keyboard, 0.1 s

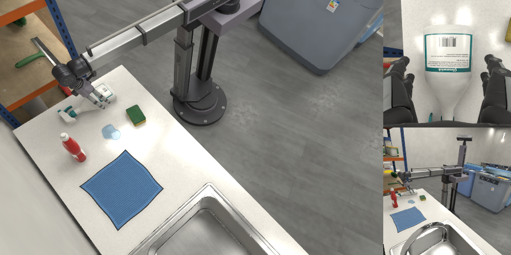R -377 1175 759, 26 93 26, 70 0 -71, 126, tips 19 -74 146, 18 75 147, -18 74 147, -18 -74 147. Camera 1235, 7 89 45, 100 -8 0

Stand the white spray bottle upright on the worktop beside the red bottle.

> f10
